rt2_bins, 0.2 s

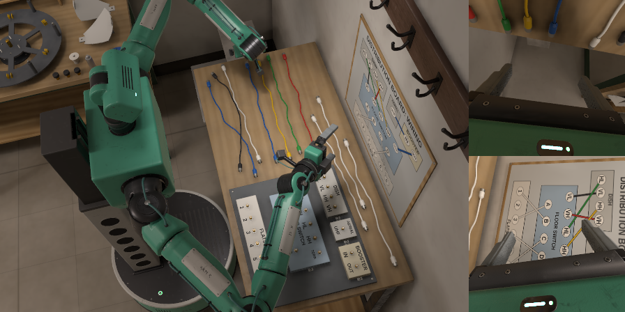R 643 -151 260, 76 61 -22, 7 26 96, 110. L 508 426 102, 0 66 -75, -100 1 0, 110. Base. Camera 291 -853 1542, 4 50 -87, 97 -23 -9

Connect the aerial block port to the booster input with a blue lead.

0 123 147 106 122 163 123 0 128 128 128 128 128 128 0 128 128 128
